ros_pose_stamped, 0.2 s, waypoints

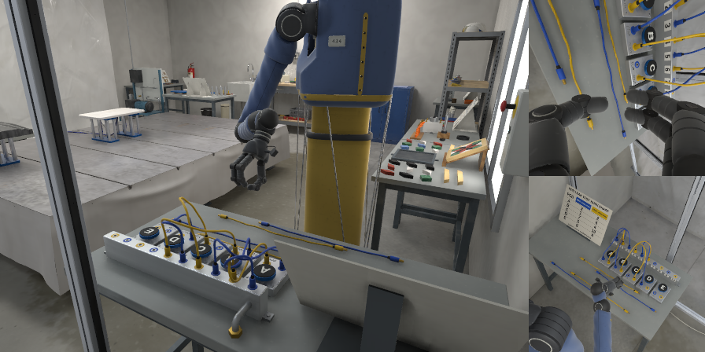R 555 -350 162, 51 -22 -83, 67 -50 55, 24, tips 0 -24 158, 15 23 160, -15 23 160. Base. Camera 1641 -107 605, -93 -15 -34, -16 99 0
pose: {position: {x: 0.5554, y: -0.3503, z: 0.1618}, orientation: {x: 0.848, y: 0.443, z: 0.183, w: 0.227}}
gripper: {position: 0.0242}
thumb: {thumb_x: 0.0000, thumb_y: -0.0240, thumb_z: 0.1583}
index: {index_x: 0.0152, index_y: 0.0227, index_z: 0.1603}
middle: {middle_x: -0.0152, middle_y: 0.0227, middle_z: 0.1600}
base: {forward: 0.0000, left: 0.0000, turn_left: 0.000}

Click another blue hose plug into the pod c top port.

pose: {position: {x: 0.5468, y: -0.3190, z: 0.1552}, orientation: {x: 0.852, y: 0.467, z: 0.133, w: 0.196}}
gripper: {position: 0.0245}
thumb: {thumb_x: 0.0000, thumb_y: -0.0245, thumb_z: 0.1584}
index: {index_x: 0.0152, index_y: 0.0225, index_z: 0.1599}
middle: {middle_x: -0.0152, middle_y: 0.0228, middle_z: 0.1597}
base: {forward: 0.0001, left: 0.0001, turn_left: 0.000}
